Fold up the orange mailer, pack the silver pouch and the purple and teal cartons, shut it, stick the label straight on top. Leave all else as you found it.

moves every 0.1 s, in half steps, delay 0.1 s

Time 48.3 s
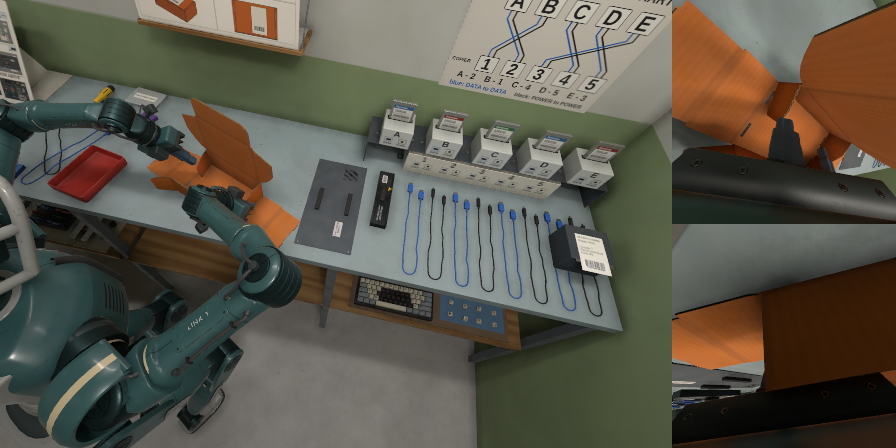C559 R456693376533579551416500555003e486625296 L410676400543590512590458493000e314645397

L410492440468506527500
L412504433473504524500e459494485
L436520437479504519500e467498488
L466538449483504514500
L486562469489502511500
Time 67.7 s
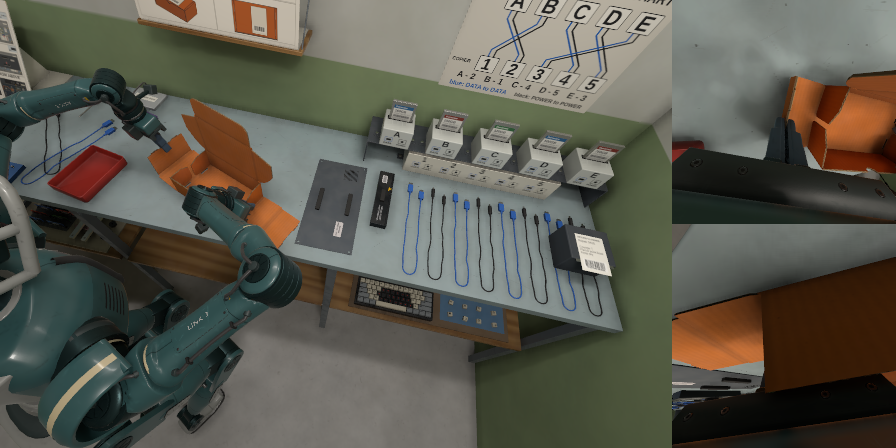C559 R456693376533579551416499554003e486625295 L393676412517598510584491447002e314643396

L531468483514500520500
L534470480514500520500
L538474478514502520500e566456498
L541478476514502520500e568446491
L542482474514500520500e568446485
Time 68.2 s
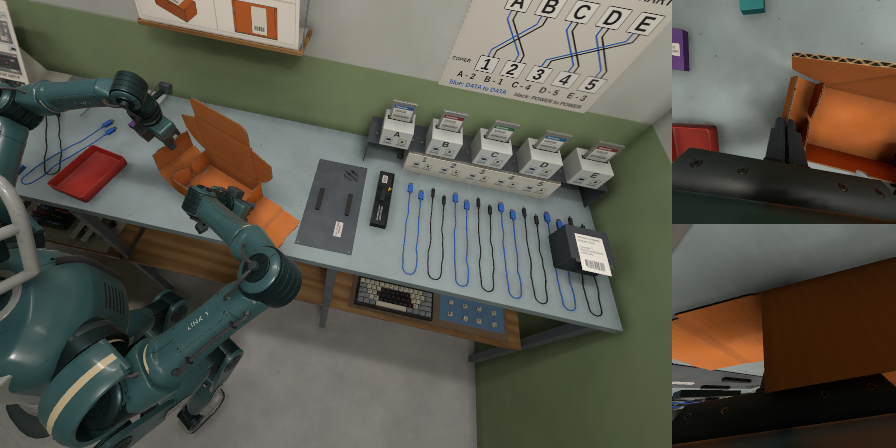C559 R456693376533579551416500555003e486625296 L401669407497597522584514447002e328635397

L541488476513500518500e566452481
L537494477510502515500e558456478
L532498481509502511500e545460477
L524500487504502507500e532470481
L513502493501500501500
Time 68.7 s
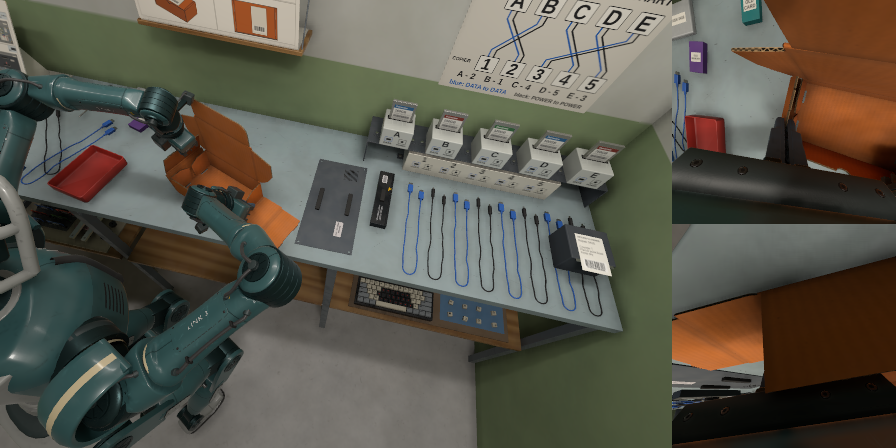C559 R456693376533579551416500555003e486625296 L410666401481593532579534450002e347620391

L496502504497500494500
L475504517490502485500e443498506
L463510526487502479500e419500508
L463514526488500480500
L469516523490500485500
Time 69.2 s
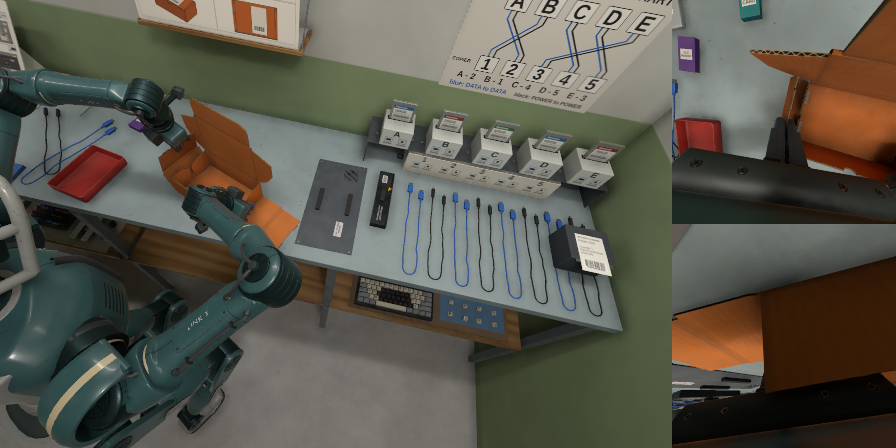C559 R456693376533579551416500554003e486625296 L404667405493597525583520448002e334621393

L473518519490500485500
L482514513491500489500
L493506507
hold
hold
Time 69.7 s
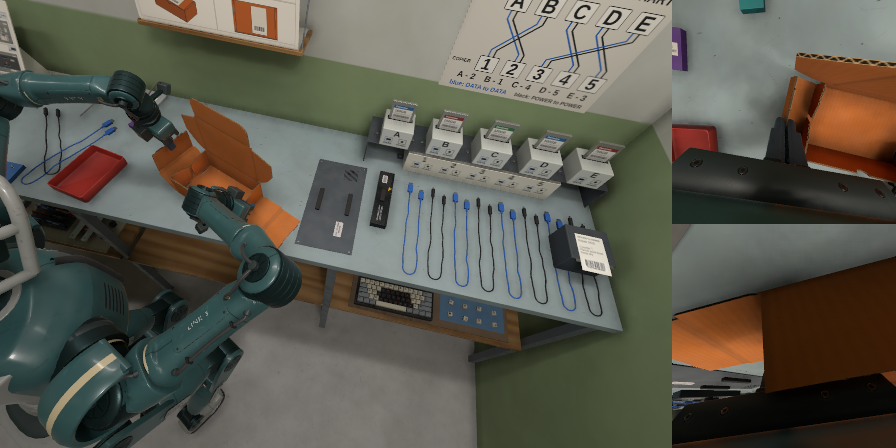C559 R456693376533579551416500554003e486625296 L399670408501598520584510447002e325625394

hold
L501502501500500500518
hold
hold
hold
L501494501
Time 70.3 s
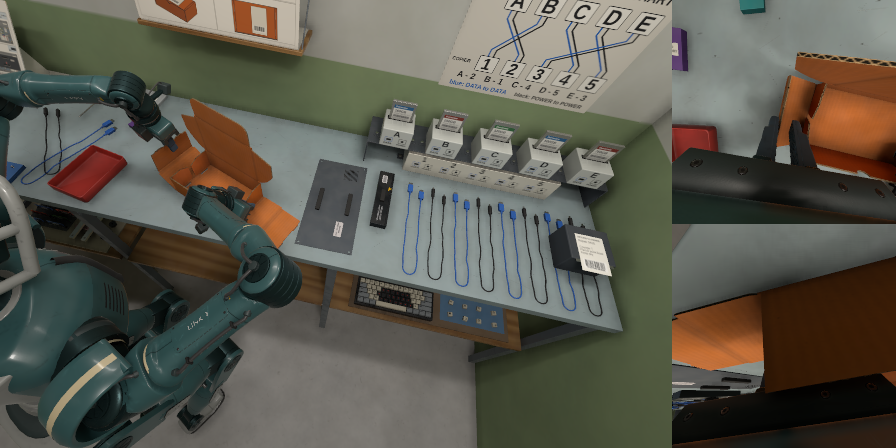C559 R456693376533579551416500554003e486625296 L399670408501598520584510447020e325625394

L503464500499500499500
L501436501496500496500
L487454513487502479500
L475490526477504463500
L466518534473506454500
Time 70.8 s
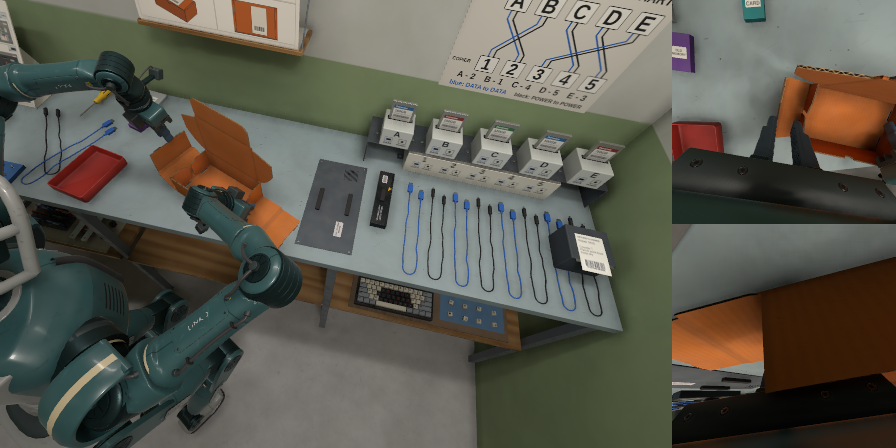C559 R456693376533579551416499554003e486625296 L397660410513598514584497446020e317627393

L469534537473508451500e401570490
L481566531474512449500e412572484
L495586523477514452500
L499560513486510472500
L500522506496504490500
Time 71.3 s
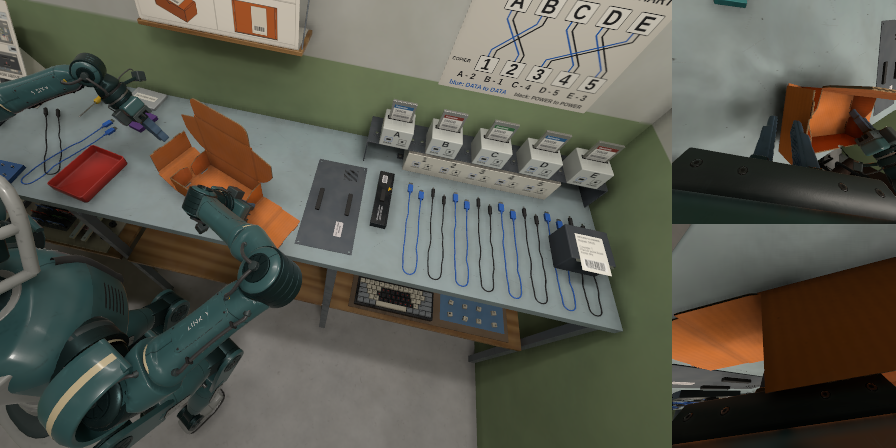C559 R456693376533579551416500554003e486625296 L392675417554583489566450445020e297644390

L503502500
hold
hold
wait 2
L503502500
hold
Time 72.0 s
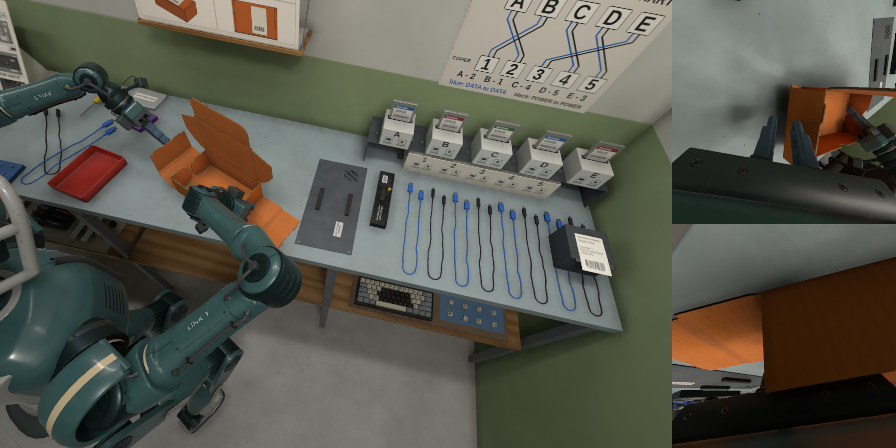C559 R456693376533579551416500554003e486625296 L392676417555582488565448444020e297644390

hold
hold
L534508486498502490540
L562516471500504477500
L563514472504506473500
L556508480508506474500
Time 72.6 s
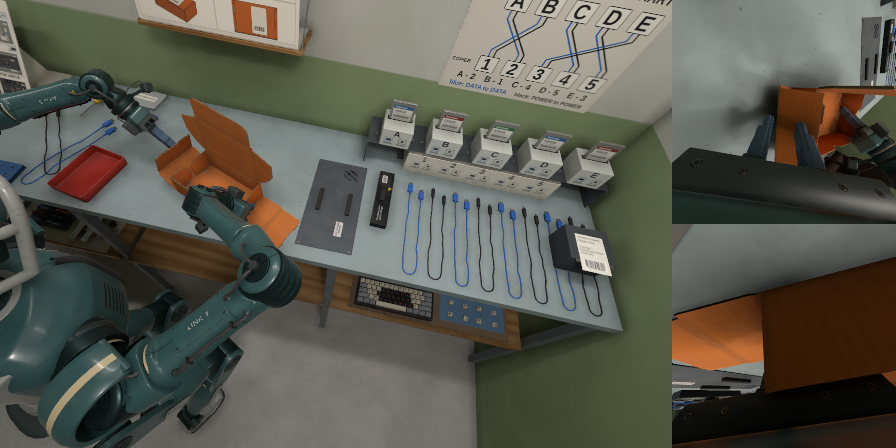C559 R456693376533579551416500554003e486625296 L400678413564576487558442443038e298647391

L555504484514506477500
L552502487518502481500e511502506
L548498485521498487500e514490506
L544496484523496494500
L538500481517494500500
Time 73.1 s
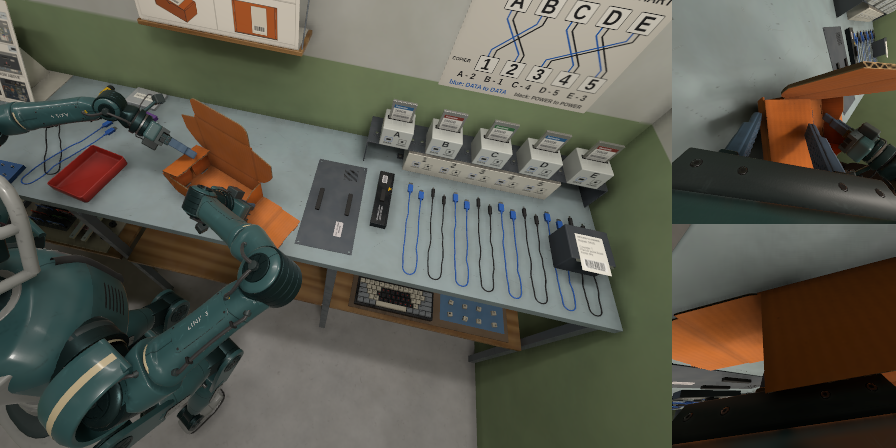C559 R456693376533579551416500555003e486625296 L414678409575566497547444432060e302646393

L532506481510492507500
L520510486510490515500
L507512490512486523500
L504512487513484524500
L503512489513482524500
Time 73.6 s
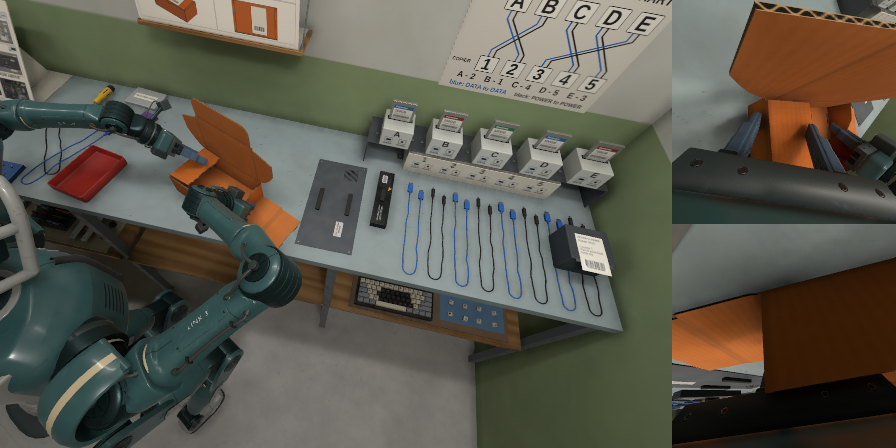C559 R457693376533579551416500554003e486625295 L419679406565574514561460431061e310640395

L501510490513482524500
L500508492512484523500e542464502
L500506494506490514500
hold
L501502499499500501500
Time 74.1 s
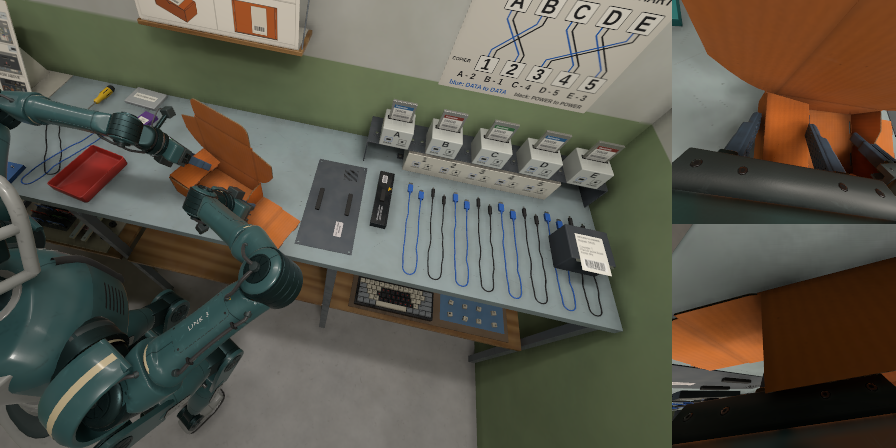C559 R457693376533579551416499554003e487625295 L419681404548582531575479438060e319633396

L501502499
L500504497499500501473
L493514499503496508500
L486524497507490515500
L490530493510488518500
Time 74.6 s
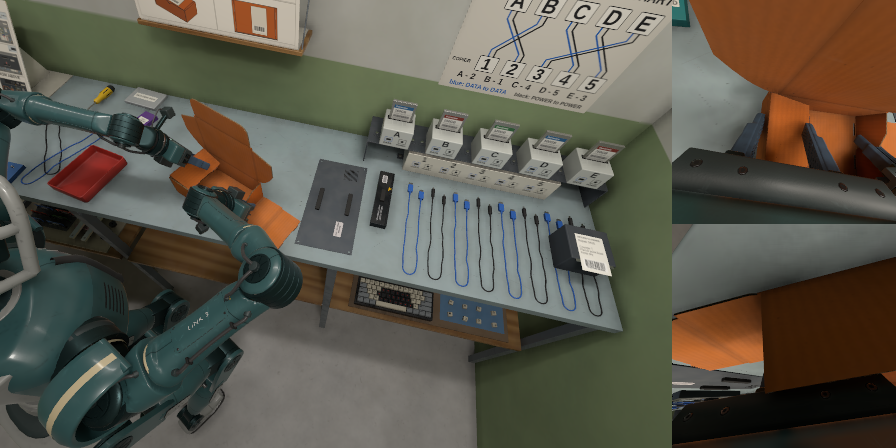C559 R457693376533579551416500554003e487625295 L417682405545583534577483439047e319633396

L496538493510488518500
L500542494509492514497
L503540497503496508500
L503530497499498504500
L503514497499500501500
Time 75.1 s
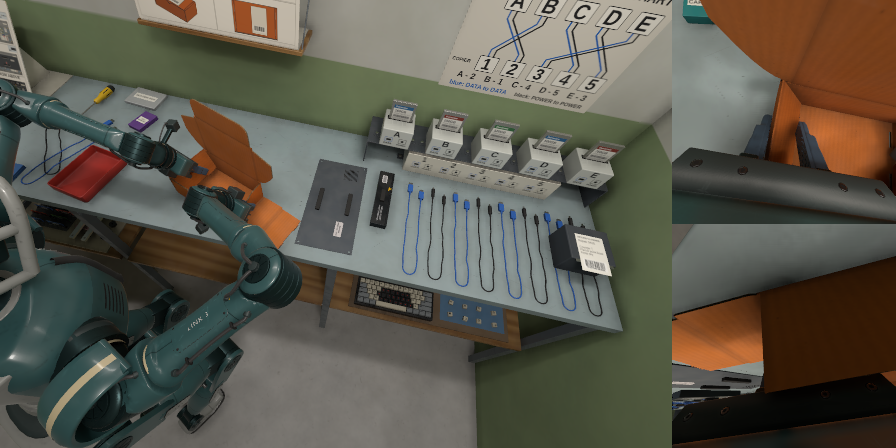C559 R457693376533579551416500554003e486625295 L415689405530583546585500447033e328631396

hold
hold
L496508501497502500490
L492508506497502500490
L492508506497500503490
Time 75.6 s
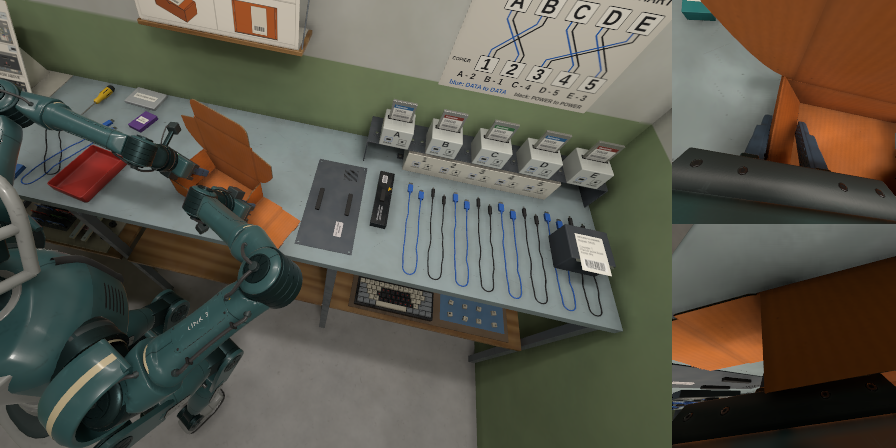C559 R457693376533579551416500554003e486625295 L415690405530583547584499446026e326632396

L492508506497500503490
L494508503499500501490
L497508503499500501490
L499506501497500503492
hold
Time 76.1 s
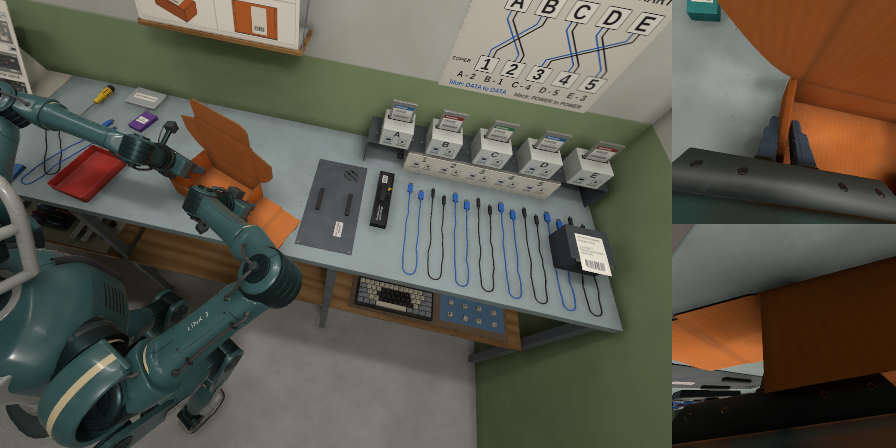C559 R457693376533579551416500554003e486625295 L413690406530583547585499447014e325632396

L501506499
hold
L501506499499502501495
hold
hold
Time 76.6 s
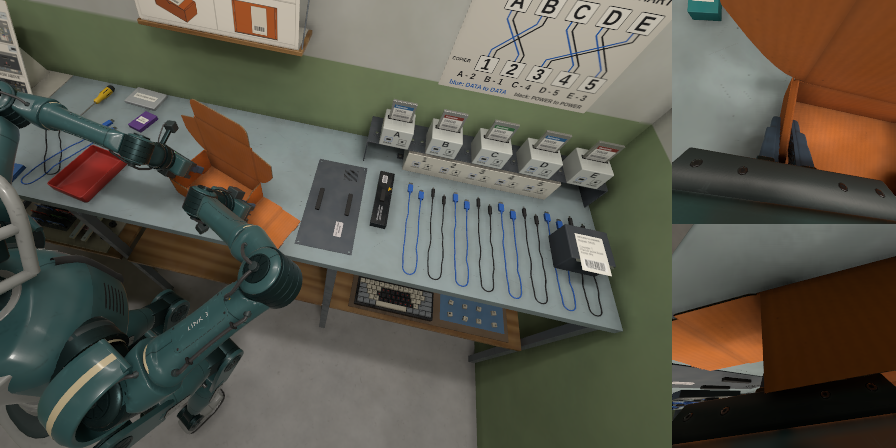C559 R457693376533579551416500554003e486625295 L413690406530583546585499447011e325632396

hold
L503520497499500501497
L503536497499500501497
L504548496497502503500
L504552496
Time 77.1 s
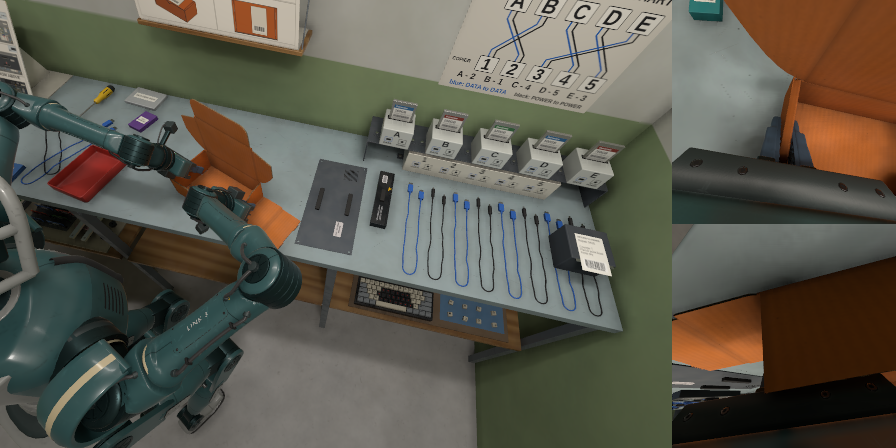C559 R457693376533579551416500554003e486625295 L413692406530582548585500447009e325634397

L504546496
hold
hold
hold
hold
